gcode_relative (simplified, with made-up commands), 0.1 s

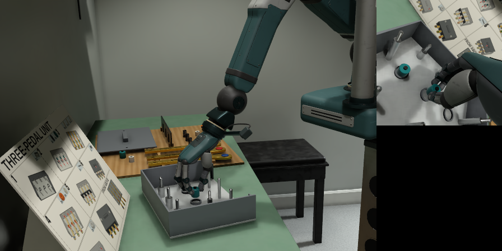R 104 558 830, 0 0 -100, 10 100 0, 13, tips 15 35 124, 23 62 126, 6 62 125. Base. Camera -758 1020 1261, 86 -44 -27, -47 -88 -4

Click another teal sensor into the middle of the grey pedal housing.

G91 G1 X-0.1 Y-0.7 Z-3.8 A0.5 B0.3 C-0.5 S0.0
